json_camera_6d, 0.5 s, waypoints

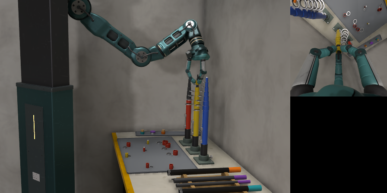R 236 -73 1665, -2 99 17, -42 -16 89, 12, tips 0 -14 152, 12 7 153, -12 7 153. Base. Camera 548, 1 -99 -17
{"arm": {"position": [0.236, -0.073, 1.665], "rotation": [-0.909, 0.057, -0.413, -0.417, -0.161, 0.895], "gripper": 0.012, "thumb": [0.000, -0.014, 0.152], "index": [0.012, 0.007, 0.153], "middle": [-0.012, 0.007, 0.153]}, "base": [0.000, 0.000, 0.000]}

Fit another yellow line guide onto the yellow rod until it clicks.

{"arm": {"position": [0.236, -0.065, 1.666], "rotation": [-0.909, 0.057, -0.413, -0.416, -0.161, 0.895], "gripper": 0.016, "thumb": [0.000, -0.017, 0.153], "index": [0.015, 0.008, 0.153], "middle": [-0.015, 0.009, 0.153]}, "base": [0.000, 0.000, 0.000]}
